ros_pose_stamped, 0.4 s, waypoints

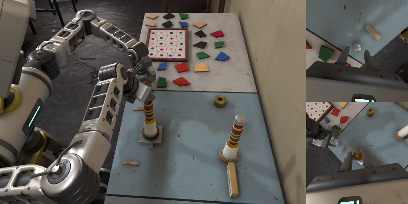R 415 162 227, 31 48 -82, 84 -54 0, 28. L 358 357 48, 0 0 -100, -89 -45 0, 45. Base. Camera 535 -427 848, -12 66 -74, 99 11 -5
right_pose: {position: {x: 0.4153, y: 0.1623, z: 0.2270}, orientation: {x: -0.838, y: -0.456, z: -0.264, w: 0.142}}
right_gripper: {position: 0.0279}
left_pose: {position: {x: 0.3582, y: 0.3571, z: 0.0477}, orientation: {x: -0.852, y: 0.523, z: 0.001, w: 0.002}}
left_gripper: {position: 0.0450}
base: {forward: 0.0000, left: 0.0000, turn_left: 0.000}

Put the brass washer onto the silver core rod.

right_pose: {position: {x: 0.4156, y: 0.1618, z: 0.2228}, orientation: {x: -0.838, y: -0.456, z: -0.264, w: 0.142}}
right_gripper: {position: 0.0005}
left_pose: {position: {x: 0.3591, y: 0.3540, z: 0.0192}, orientation: {x: -0.852, y: 0.523, z: 0.001, w: 0.002}}
base: {forward: 0.0002, left: 0.0000, turn_left: 0.000}
